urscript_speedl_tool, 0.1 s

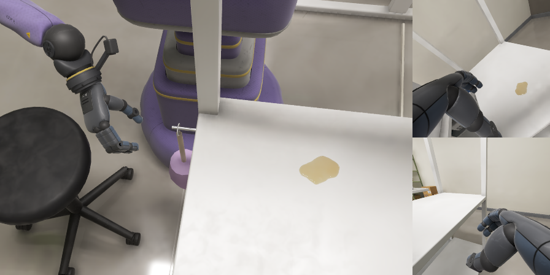R -154 702 349, 65 74 -16, -14 -9 -99, 49, tips 17 8 105, 26 72 106, 7 72 106. L 324 496 361, 0 100 0, 14 0 99, 83, tips 17 11 104, 26 -92 107, 7 -92 107. Camera 1538, -2 90 43, 100 2 0

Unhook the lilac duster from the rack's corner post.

speedl(in_tool([-0.128, -0.079, 0.067, -0.07, 0.66, 0.00]), a=5) # right
rq_move(103) # right
set_thumb([0.000, 0.000, 0.000]) # right
set_index([0.000, 0.000, 0.000]) # right
set_middle([0.000, 0.000, 0.000]) # right
speedl(in_tool([0.000, 0.000, 0.000, 0.00, 0.00, 0.00]), a=5) # left
rq_move(0) # left
set_thumb([0.000, 0.000, 0.000]) # left
set_index([0.000, 0.000, 0.000]) # left
set_middle([0.000, 0.000, 0.000]) # left
